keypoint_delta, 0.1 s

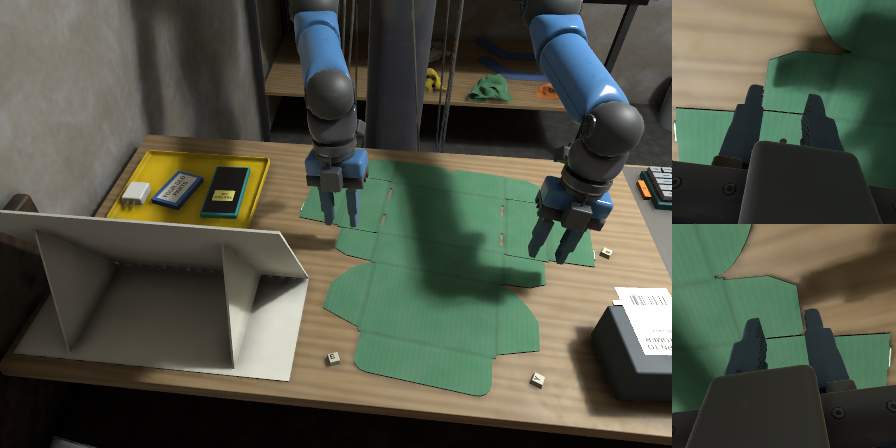R 8 625 655, 8 98 -16, -96 12 24, 34. L 344 624 573, -15 98 -11, -96 -12 23, 34. Base. Camera 683, 0 70 71, 100 0 0

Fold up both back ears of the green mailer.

R500506500 L501506500500501500500501500
